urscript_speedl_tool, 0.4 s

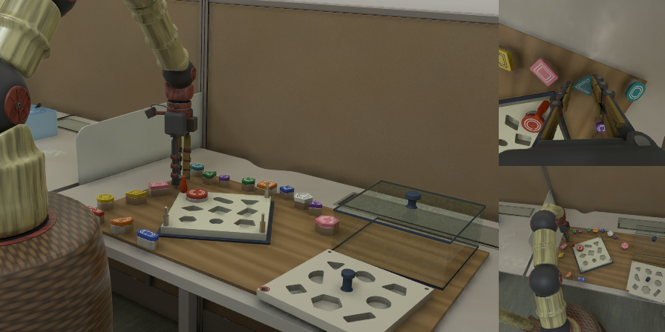R -171 519 1500, 0 100 0, 22 1 98, 39. Base. Camera 564, 1 31 95, 100 -4 0

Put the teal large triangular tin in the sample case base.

speedl(in_tool([-0.037, -0.018, -0.057, 0.00, -0.01, -0.03]), a=5)
rq_move(192)
set_base([0.000, 0.000, 0.000])
